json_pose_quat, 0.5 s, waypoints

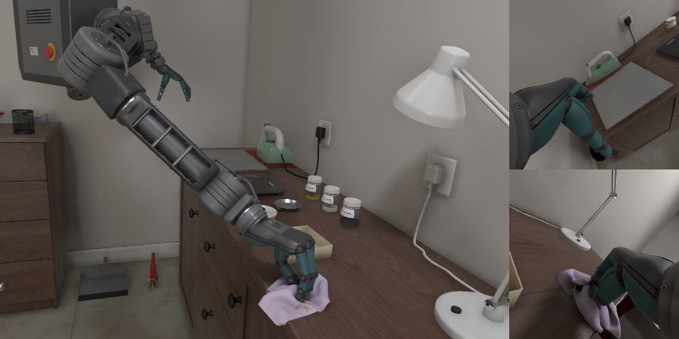R -61 -886 822, 4 -41 -91, 9 -91 41, 0, tips 14 34 123, 21 46 124, 3 44 124, -12 47 122. L 454 71 1047, 0 -1 -100, -80 60 -1, 96, tips 15 12 123, 21 -106 124, 4 -106 125, -13 -107 122. Base. Camera -595 -1154 1189, 77 58 -26, 61 -79 7
{"right": {"position": [-0.061, -0.886, 0.822], "rotation": [0.208, 0.977, 0.048, 0.012], "gripper": 0.000, "thumb": [0.014, 0.034, 0.123], "index": [0.021, 0.046, 0.124], "middle": [0.003, 0.044, 0.124], "ring": [-0.012, 0.047, 0.122]}, "left": {"position": [0.454, 0.071, 1.047], "rotation": [0.002, 0.448, -0.894, 0.007], "gripper": 0.096, "thumb": [0.015, 0.012, 0.123], "index": [0.021, -0.106, 0.124], "middle": [0.004, -0.106, 0.125], "ring": [-0.013, -0.107, 0.122]}, "base": [0.000, 0.000, 0.000]}

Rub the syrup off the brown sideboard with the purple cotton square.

{"right": {"position": [-0.062, -0.891, 0.820], "rotation": [0.211, 0.976, 0.053, 0.016], "thumb": [0.018, 0.058, 0.113], "index": [0.019, 0.031, 0.117], "middle": [0.005, 0.039, 0.121]}, "base": [0.000, 0.000, 0.001]}
